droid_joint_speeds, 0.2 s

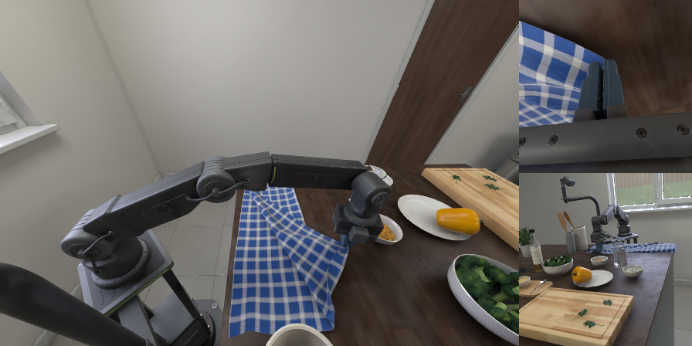R joints 39 61 38 0 80 111, 449 -426 62, 1 -1 -100, 50 -87 2, 2. Camera 84 -440 492, 59 55 -59, 69 -73 0

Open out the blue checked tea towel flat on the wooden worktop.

[0.14, 0.11, -0.19, -0.03, -0.60, 0.72, 1.00]
